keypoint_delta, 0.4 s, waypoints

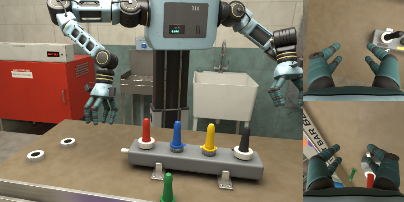R -185 328 756, -10 94 -33, 49 34 80, 62, tips 18 -39 131, 19 39 131, -19 39 131, -19 -39 131. L 470 242 721, 4 90 -42, -100 6 4, 60, tips 19 38 131, 19 -38 131, -19 -38 131, -19 38 131. Base. Camera 493, 0 32 95, 100 0 0

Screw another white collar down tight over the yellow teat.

R415546534567527524442495558t500500500i500500500m500501500r500500500 L500500500504500500495500500t500500500i500500500m500499500r500501500 B500500500
